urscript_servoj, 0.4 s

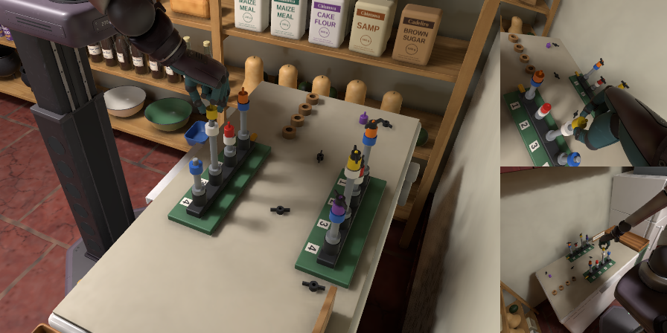R joints 70 50 50 124 5 4 -75, 445 -72 251, 3 2 -100, 84 54 3, 9, tips 15 31 124, 15 64 125, 7 45 63, -10 43 56, -22 42 51. Torso joints 932. Base. Camera 870 -681 739, -36 66 -66, 88 48 0
servoj([1.2219, 0.8686, 0.8727, 2.1592, 0.0814, 0.0671, -1.3065])
rq_move(232)
set_thumb([0.015, 0.031, 0.124])
set_index([0.015, 0.064, 0.125])
set_middle([0.007, 0.045, 0.063])
set_ring([-0.010, 0.043, 0.056])
set_little([-0.022, 0.042, 0.051])
set_torso([0.932])
set_base([0.000, 0.000, 0.0000])

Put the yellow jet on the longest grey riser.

servoj([1.2108, 0.9141, 0.8485, 2.1553, 0.0623, 0.0349, -1.3209])
rq_move(255)
set_thumb([0.016, 0.039, 0.122])
set_index([0.016, 0.055, 0.123])
set_little([-0.021, 0.041, 0.051])
